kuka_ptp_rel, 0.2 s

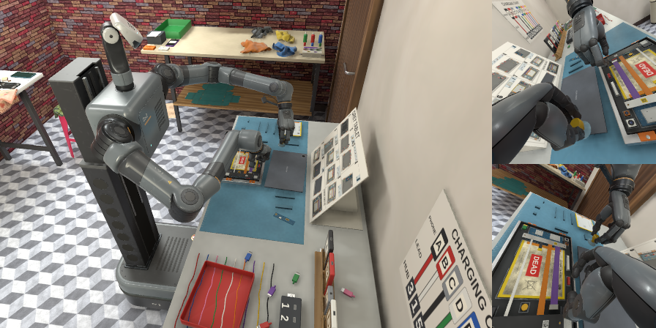R joints 55 34 -65 107 59 -60 19, 493 99 62, -11 1 -99, 46 89 -5, 13, tips 18 26 108, 26 67 109, 6 44 75, -13 40 67. L joints 42 65 -39 91 104 -67 -49, 592 259 79, -3 -3 -100, -32 95 -2, 14, tips 17 -29 124, 25 -60 126, 6 -59 125, -14 -43 56. Torso joints 621. Base. Camera 603 -931 950, -11 75 -65, 99 14 -1

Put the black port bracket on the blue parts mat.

R: PTP_REL {A1 0.45, A2 2.07, A3 -0.23, A4 2.02, A5 4.17, A6 -0.09, A7 -8.29}
R: GRIP(13.1)
L: PTP_REL {A1 0.00, A2 0.02, A3 0.00, A4 0.07, A5 -0.02, A6 0.02, A7 0.05}
L: GRIP(0.0)
